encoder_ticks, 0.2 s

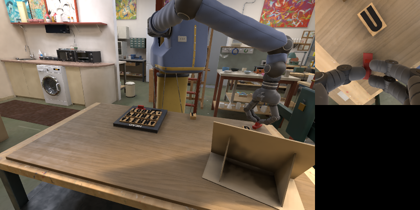R joints 95 3 -113 82 -68 8 -29, 781 144 928, 0 0 -100, -95 -31 0, 5, tips 0 -15 159, 15 12 160, -15 13 160. Torso joints 802. Base. Camera 1318 -522 1266, -90 23 -36, 24 97 3
3129,2081,759,2980,1274,2138,1723,5,0,-15,159,15,12,160,-15,13,160,802,0,0,2048

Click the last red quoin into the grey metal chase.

3141,2105,771,3016,1264,2135,1749,0,0,-8,155,15,7,157,-15,8,158,802,0,0,2048
